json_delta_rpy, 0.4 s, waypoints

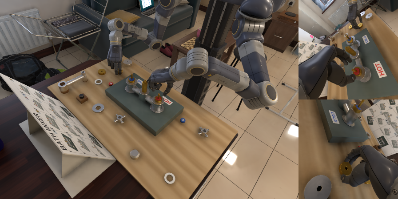R 398 -265 31, 1 2 -100, 71 71 2, 37, tips 15 19 125, 24 71 126, 6 72 126, -10 40 66, -21 39 60. L 468 86 167, 1 -2 -100, -17 98 -3, 35, tips 15 -22 125, 24 -72 126, 7 -72 126, -10 -40 66, -22 -40 59. Base. Camera 938 414 713, -53 -43 -73, -68 73 7

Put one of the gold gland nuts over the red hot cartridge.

{"right": {"position": {"x": -1.0, "y": -0.3, "z": 2.3}, "grip": 0.20, "thumb": {"thumb_x": 1.7, "thumb_y": 19.9, "thumb_z": -4.2}, "index": {"index_x": -1.1, "index_y": -7.4, "index_z": -2.0}, "middle": {"middle_x": 0.0, "middle_y": -8.2, "middle_z": -2.5}, "ring": {"ring_x": 0.0, "ring_y": 0.0, "ring_z": -4.4}, "little": {"little_x": 1.0, "little_y": 0.5, "little_z": -3.9}}, "left": {"position": {"x": 1.0, "y": 1.8, "z": 1.8}, "thumb": {"thumb_x": 0.2, "thumb_y": 0.5, "thumb_z": 0.0}, "index": {"index_x": 0.0, "index_y": -0.1, "index_z": 0.0}, "middle": {"middle_x": 0.0, "middle_y": -0.1, "middle_z": 0.0}, "ring": {"ring_x": 0.0, "ring_y": 0.0, "ring_z": 0.2}, "little": {"little_x": 0.2, "little_y": 0.0, "little_z": 0.0}}, "base": {"forward": 0.1, "left": 0.0, "turn_left": 0.0}}
